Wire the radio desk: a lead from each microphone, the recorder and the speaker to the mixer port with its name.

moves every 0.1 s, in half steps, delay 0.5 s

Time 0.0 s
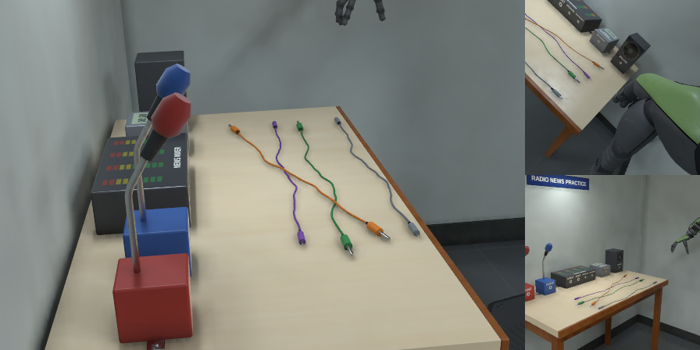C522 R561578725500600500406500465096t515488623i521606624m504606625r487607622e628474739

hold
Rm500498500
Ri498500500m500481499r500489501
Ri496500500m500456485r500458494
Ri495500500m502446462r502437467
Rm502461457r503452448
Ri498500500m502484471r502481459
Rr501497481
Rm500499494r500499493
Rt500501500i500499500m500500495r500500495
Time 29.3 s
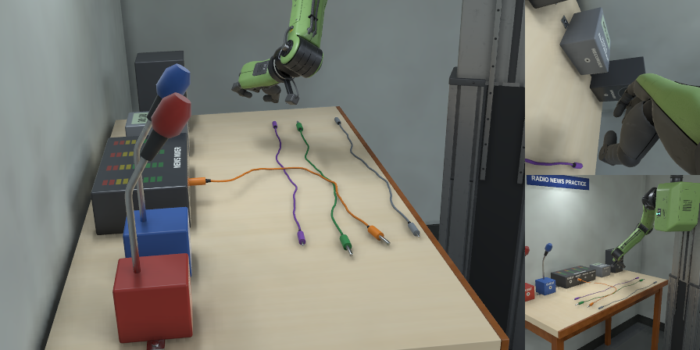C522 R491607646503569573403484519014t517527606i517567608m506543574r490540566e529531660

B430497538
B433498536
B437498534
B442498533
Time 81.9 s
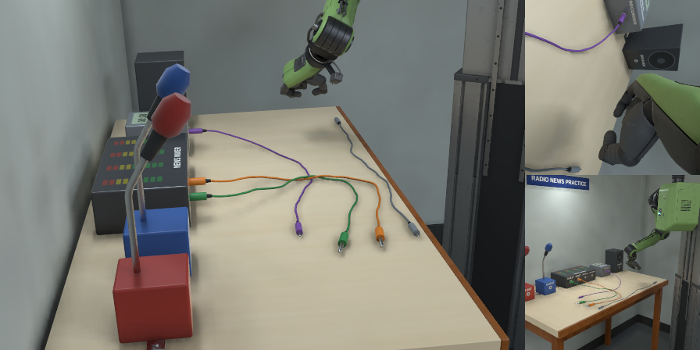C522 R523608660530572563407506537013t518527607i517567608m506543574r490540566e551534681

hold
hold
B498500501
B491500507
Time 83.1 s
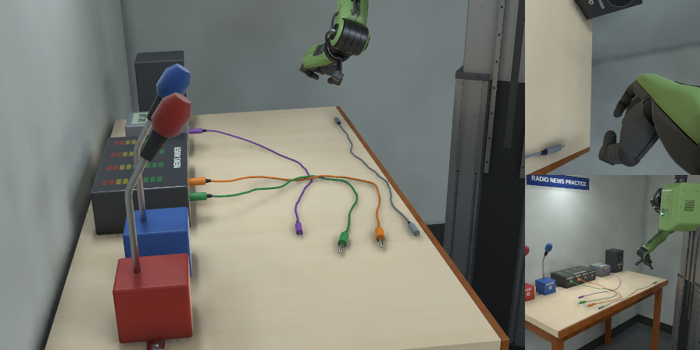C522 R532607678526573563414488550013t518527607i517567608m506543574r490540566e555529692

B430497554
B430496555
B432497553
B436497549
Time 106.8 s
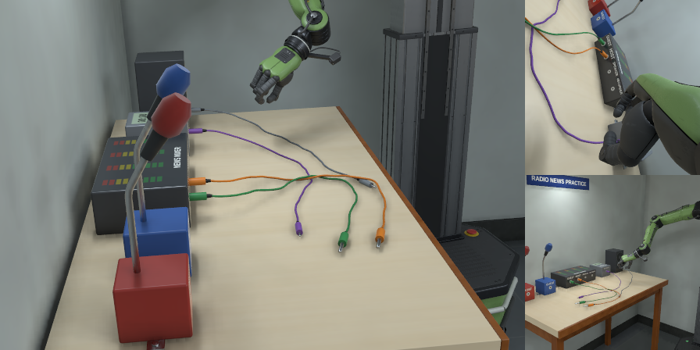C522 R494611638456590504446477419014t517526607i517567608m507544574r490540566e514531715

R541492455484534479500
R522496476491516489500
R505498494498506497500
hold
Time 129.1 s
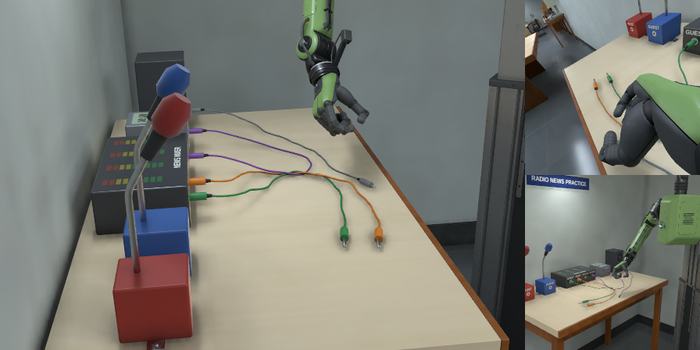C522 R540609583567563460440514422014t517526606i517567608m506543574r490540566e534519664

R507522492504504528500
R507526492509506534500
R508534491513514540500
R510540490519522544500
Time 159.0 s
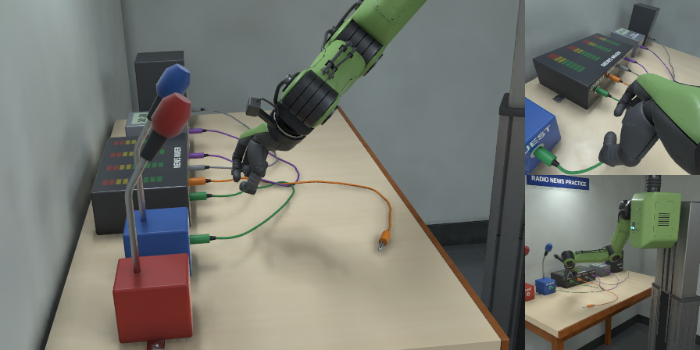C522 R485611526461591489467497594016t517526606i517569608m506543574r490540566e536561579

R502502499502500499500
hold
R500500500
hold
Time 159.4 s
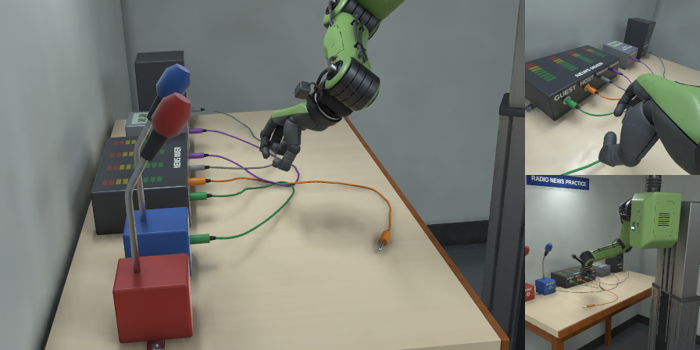C522 R495609541458590490460491591016t517526606i517569608m506543574r490540566e536553593

B495500506
B487500517
B477499531
R502498503 B469499542
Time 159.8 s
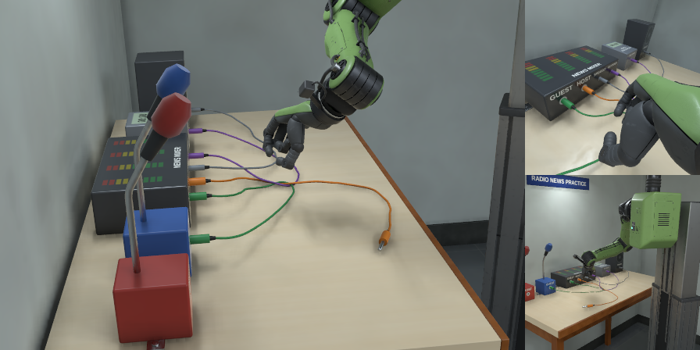C522 R496609541458590490460491591016t517526606i517569608m506543574r490540566e537553593

R503498500 B461498551
B454498560
B448497569
B444496575
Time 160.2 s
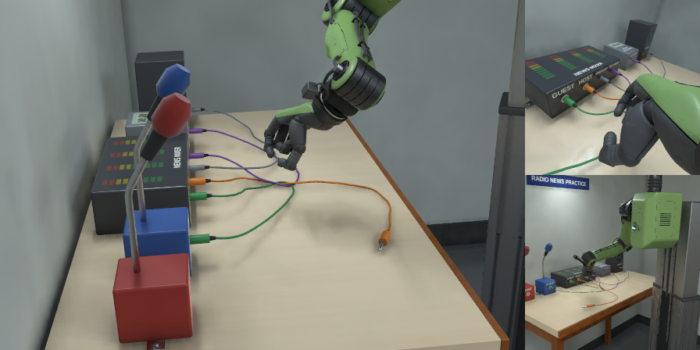C522 R498609539459590489455491589016t517526606i517569608m506543574r490540566e536553593

B442496578
R500500500 B441496578
B441496578
B442496577
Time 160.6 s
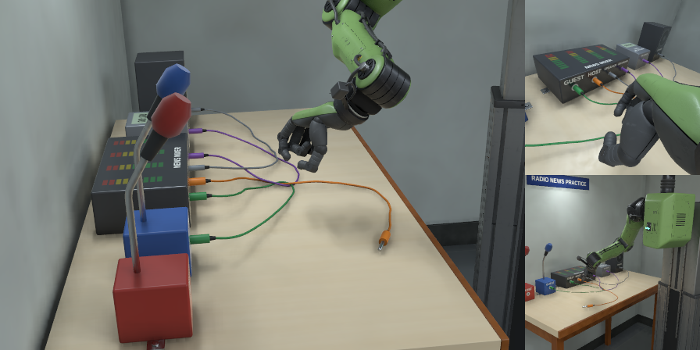C522 R509609533462590481439491578016t517526606i517569608m506543574r490540566e536553594

R500500500 B446496572
B451497565
B457497556
B464498546
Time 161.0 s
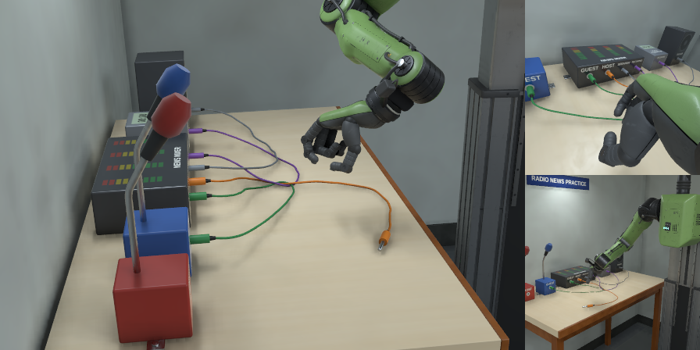C522 R520609530467590473424491564016t517526606i517569608m506543574r490540566e535553594

B473498536
R500502500 B482499523
B491499511
R499502498 B498499510
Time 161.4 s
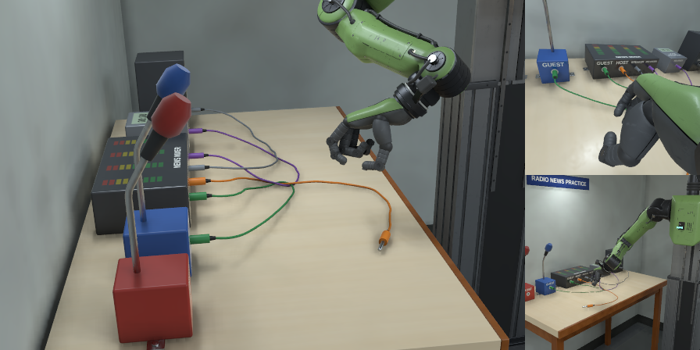C522 R532609529473590467413491548016t517526606i517569608m506543574r490540566e534553595

B501499522
R503500498 B500499536
R503498498 B500499539
B500499527
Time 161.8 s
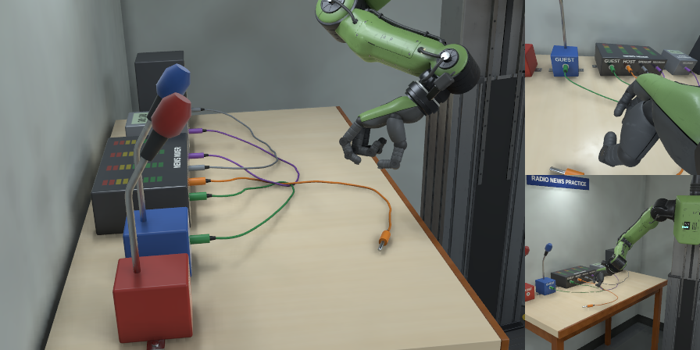C522 R536609530475590465409491541016t517526606i517569608m506543574r490540566e533553596

hold
hold
hold
hold
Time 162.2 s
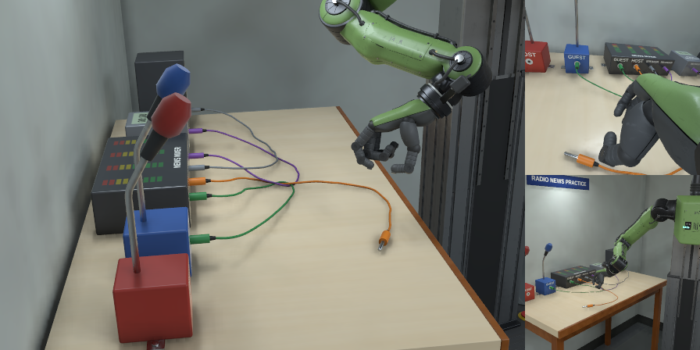C522 R544609522478590463406491534016t517526606i517569608m506543574r490540566e535553587

R501500502
hold
hold
hold
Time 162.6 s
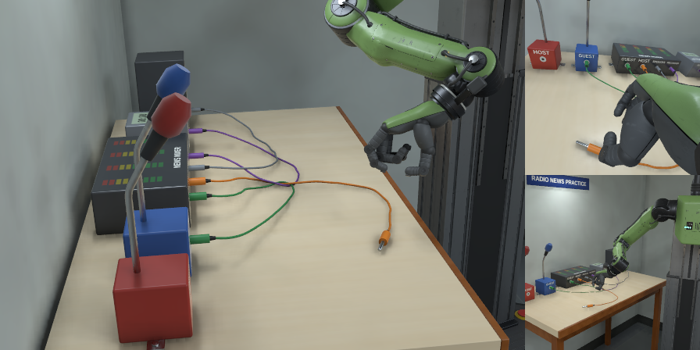C522 R546609521479590463406491532016t517526606i517569608m506543574r490540566e536553586

R496526495502502496500 B500500500
R490552490505502494500
R486574485505504491500
R484582482505504491500
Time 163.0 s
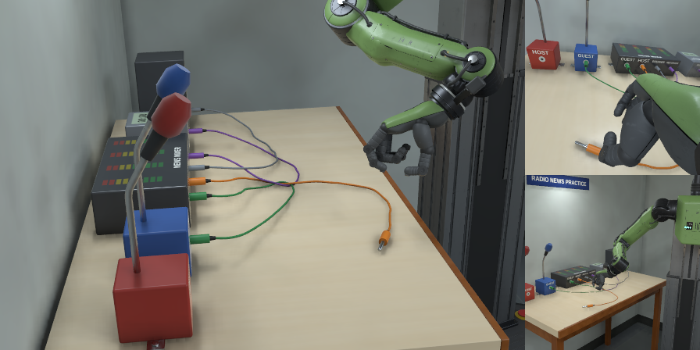C522 R546609521479590463406491532016t517526606i517569608m506543574r490540566e536553586

R487578487505502491500
R492562493505500491500
R498548497505500494500
R499538498504502495500
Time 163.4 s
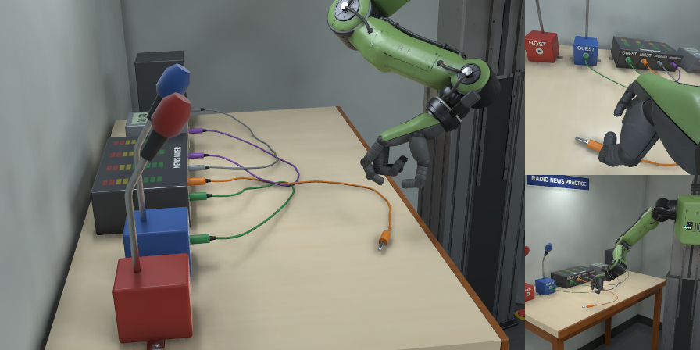C522 R544618519482592466406494534016t517526606i517569608m506543574r490540566e539557586

R500528500502502496500
R500522500502500496500
R500516500
R502508499
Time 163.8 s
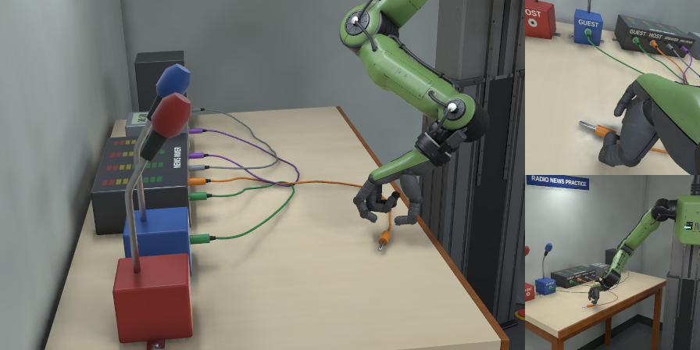C522 R542632517487594470406498534016t517526606i517569608m506543574r490540566e545562586

hold
hold
hold
Rt501505500i501495500
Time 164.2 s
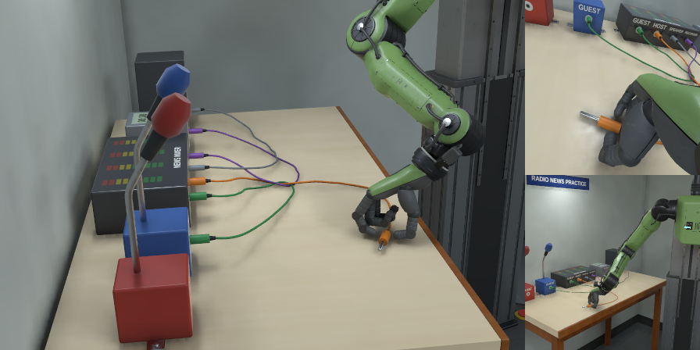C522 R542638517489595471406500535016t517526606i517569608m506543574r490540566e548564586

hold
Rt500504500i500495500
Ri501495500
Rt500501500i501495500
Rt500502500i501495500
Rt500503500i500495500
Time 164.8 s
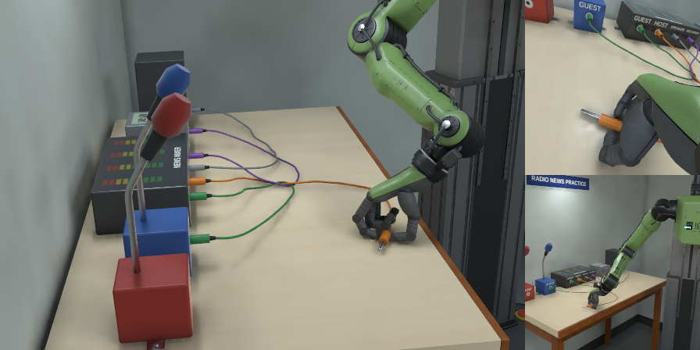C522 R542638517490595471406500535010t518529607i518565608m506543574r490540566e548565586

Rt500501500i500499500
Rt501506497i501493496m500500498r500500499
R500502500t502513492i503487491m500500497r500500497
Rt502518489i504483488m500500497
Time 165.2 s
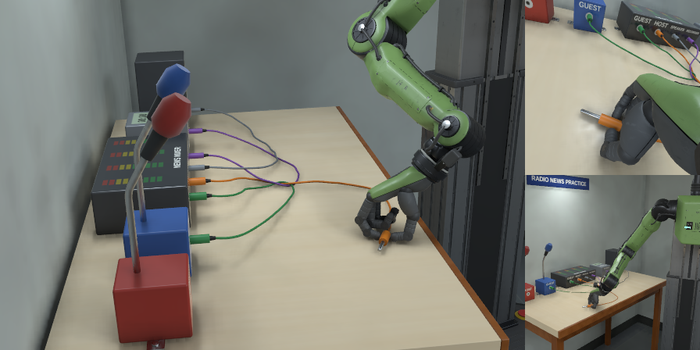C522 R542638517490595471406500535006t518531607i519560608m506543574r490540566e548565586

Rt502517491m500500497r500500497
R501496502t502517491i504483490m500500497r500500497
R501492502m500500497r500500497
R500480500500500503500m500500497r500500497
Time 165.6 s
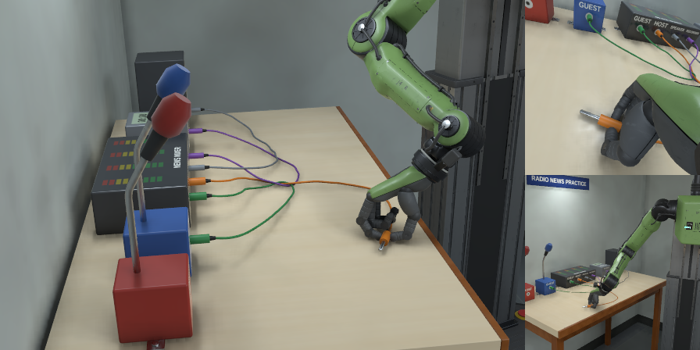C522 R542638517490595471406500535003t518533606i518558608m506543573r490540565e548565586

R500468500496500505500
R503450498495500506500i504482489m500500497r500501497
R505432494492500509500
R508416484490500510500m500500497
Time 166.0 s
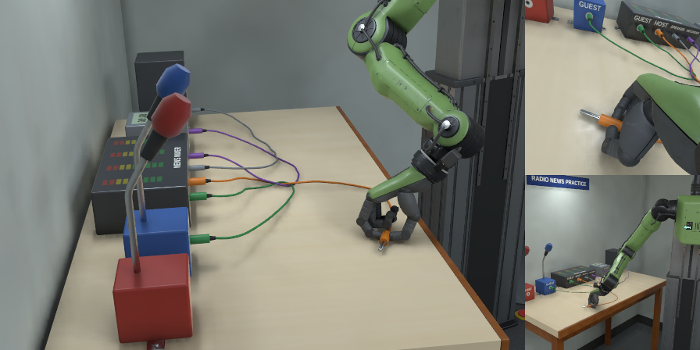C522 R542637517489595471406500535001t518534606i518557607m507544569r490540561e547564586

R510410474489502511500m500501498r500501499
R512418473490502510500
R510436477493502508500
R506460485495502504500m500501499r500501499
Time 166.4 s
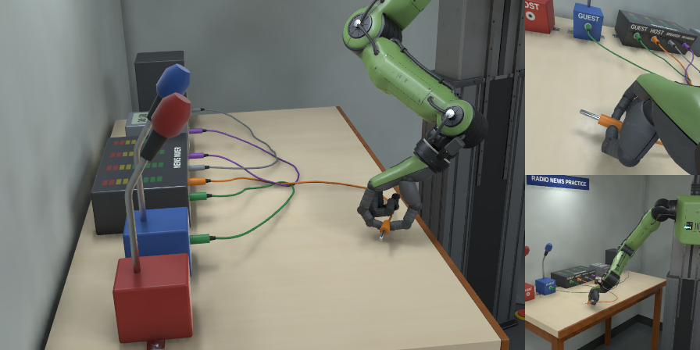C522 R543629517486594469406497535001t518534606i518557608m507544566r490541558e543561586

R502484493497500502500
hold
hold
hold
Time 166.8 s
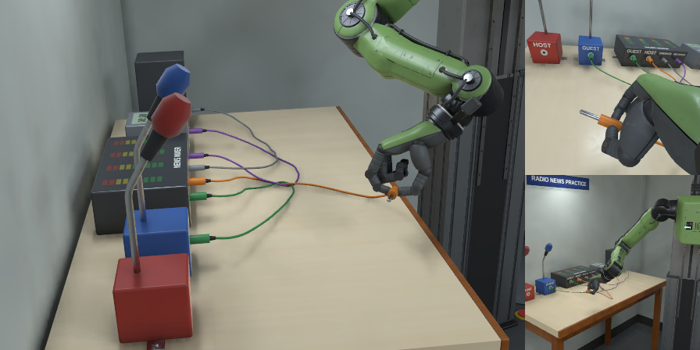C522 R545610511478590461407493536002t518534606i518557608m507545563r490542556e540557580

hold
B505500495
B514500487
B524500479
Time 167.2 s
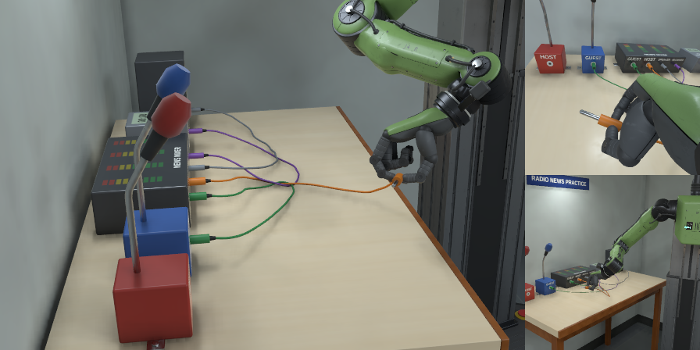C522 R545608510477589460407493537002t518534606i518557608m507545562r490543556e540556580

R502502496 B533499472
B542499465
B550498458
B556498452
B561497445
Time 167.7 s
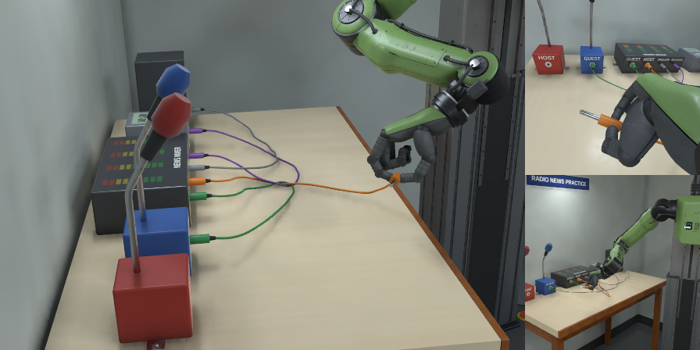C522 R543608510476589461409493540002t518534606i518557608m507545562r490543556e540556578

R499502498 B565497442
B568496438
B571496436
R500500500 B571496436
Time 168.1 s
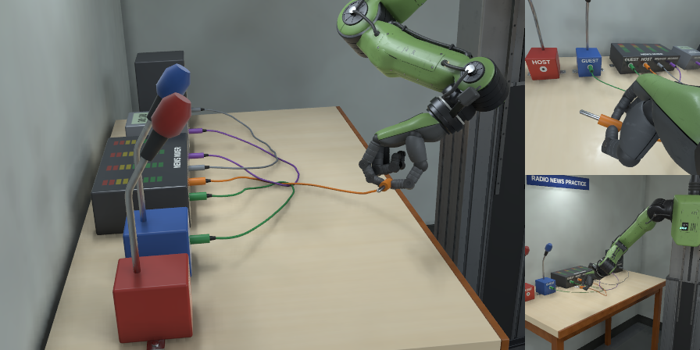C522 R538608504472589464413493549002t518534606i518557608m507545562r490543556e542556571

B570496438
R498500501500502500500 B568496438
R500500503 B565496441
B561497446
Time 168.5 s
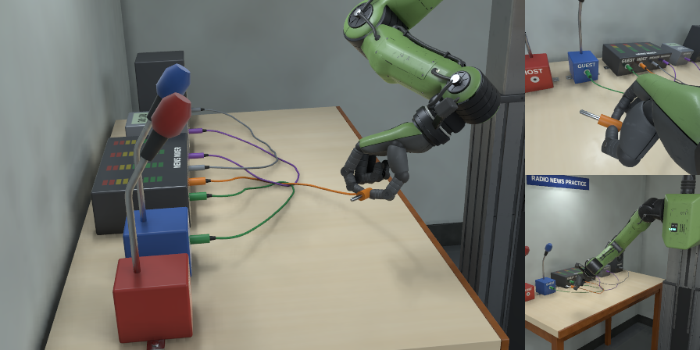C522 R527608496466589469423492564002t518534606i518557608m507545562r490543556e544556562

B555497452
R500498500 B548498458
B540498464
B531499472
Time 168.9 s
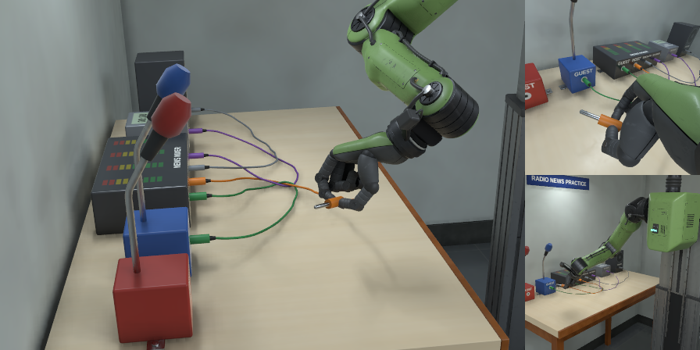C522 R513609489460589478439492579002t518534606i518557608m507545562r490543556e544556551

B522499480
R501498502 B513499489
R502498499500498500500
hold
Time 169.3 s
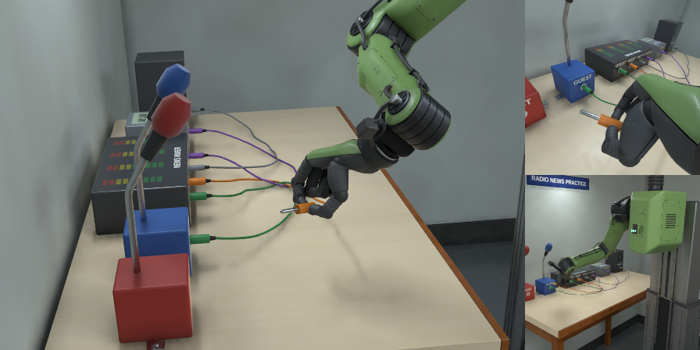C522 R505609486458589482448492585002t518534606i518557608m507545562r490543556e542556544

hold
hold
hold
hold
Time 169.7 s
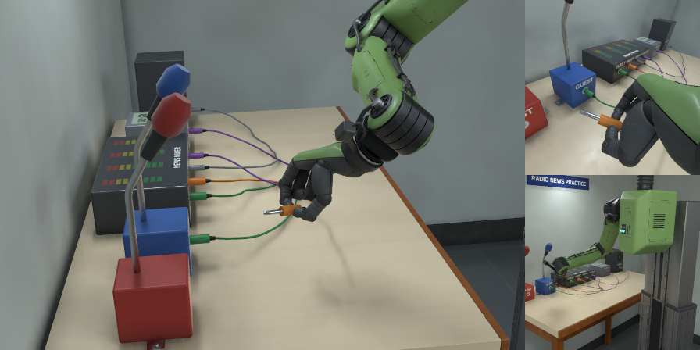C522 R501609484457589484452492588002t518534606i518557608m507545562r490543556e541556541

R500500500
hold
hold
hold
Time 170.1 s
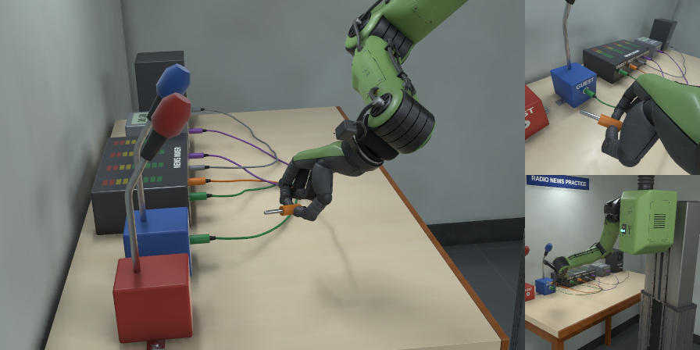C522 R501608485457589484452492587002t518534606i518557608m507545562r490543556e541556542

R489514483498510497500 B500500500
R476530466495522494500
R464544450493532491500
R459550441496536488500
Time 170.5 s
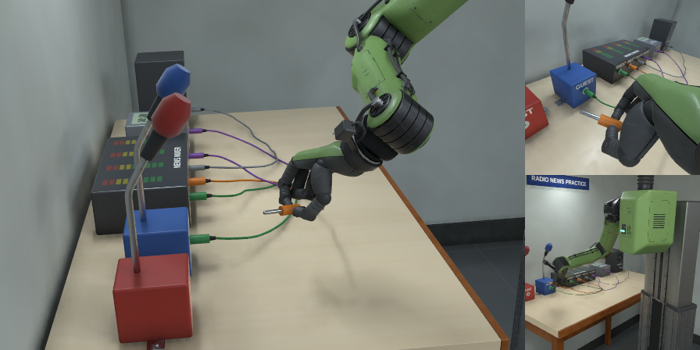C522 R501608485457589484452492587002t518534606i518557608m507545562r490543556e541556542

R461550439496534485500
R464544444496530485500
R468538456497524487500t501517491i504482488
R475532464497518490500
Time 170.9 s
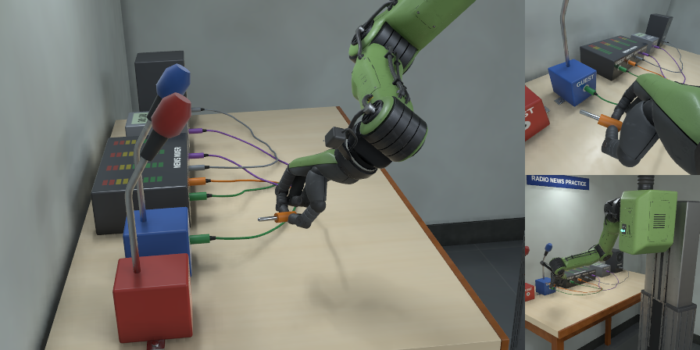C522 R498613481458590487461496592002t518534606i518557608m507545562r490543556e544563531

R483522475497510492500
R491512485498506497500
R496504495499502498500
hold
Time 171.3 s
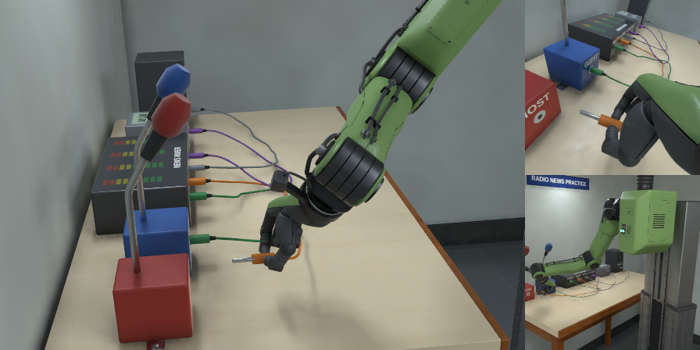C522 R489624468466594494486501599002t518534606i518557608m507545562r490543556e545567508

hold
R500500500
hold
R494502499498504501500
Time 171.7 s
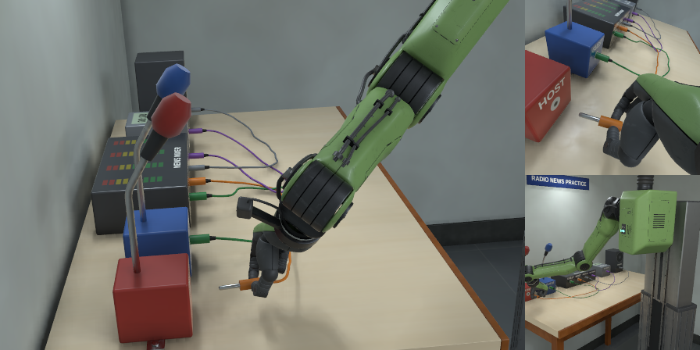C522 R486627464470595494492503600002t516534606i519557608m507545562r490543556e544566500

R489504499498508501500
R482504499497512502500
R476504498497512502500
R476502498497508502500
R479500499498504501500
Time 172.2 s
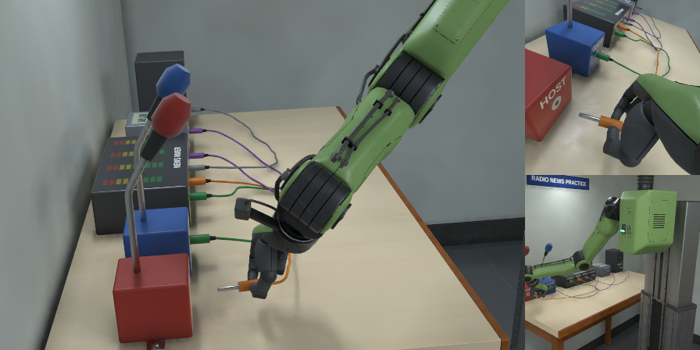C522 R486627464470595494492503600002t516534606i519557608m507545562r490543556e544566500

R482500499
R483500498497500500500
R484500495
R485500497
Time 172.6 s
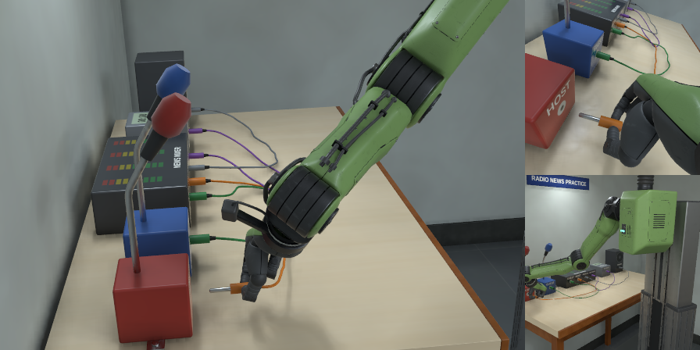C522 R481629464467594495500505600002t516534606i519557608m507545562r490543556e542564495

R487498500
R490498500498500501500
R493498498
hold
